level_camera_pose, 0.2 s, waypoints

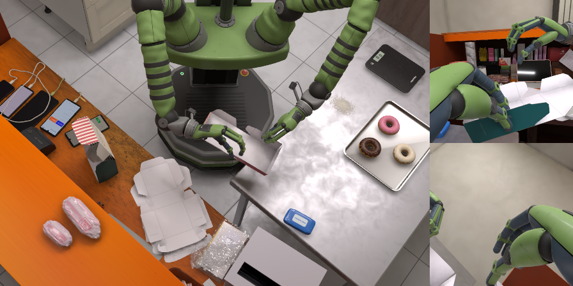R 167 1510 781, 69 60 -41, 63 -78 -8, 34, tips 15 17 147, 23 65 144, 6 66 143. L 291 1605 900, -65 73 -20, 23 45 86, 0, tips 15 -36 146, 23 -49 144, 6 -48 144. Camera 1765, 6 88 47, 100 -7 0
R542878445569560459563422492034t500500500i500500500m500500500 L573901475435573480523545586000t500500500i500500500m500500500

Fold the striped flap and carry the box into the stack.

R539876451569562464570429512034m500499500 L573899476429570496540545580000t501488499i498507497m500506497
